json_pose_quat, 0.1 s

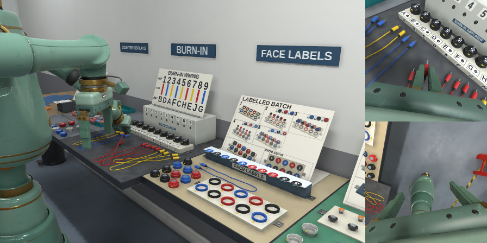R 284 -369 281, -1 1 -100, -54 -84 0, 110. L 473 294 73, 43 55 -72, 79 -61 0, 11. Base. Camera 228 -1131 528, 34 90 -28, 93 -36 -1
{"right": {"position": [0.284, -0.369, 0.281], "rotation": [0.002, -0.960, 0.279, 0.004], "gripper": 0.110}, "left": {"position": [0.473, 0.294, 0.073], "rotation": [0.165, -0.831, -0.410, -0.339], "gripper": 0.011}, "base": [0.000, 0.000, 0.000]}

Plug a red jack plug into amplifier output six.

{"left": {"position": [0.476, 0.295, 0.129], "rotation": [0.140, -0.859, -0.351, -0.345], "gripper": 0.000}}
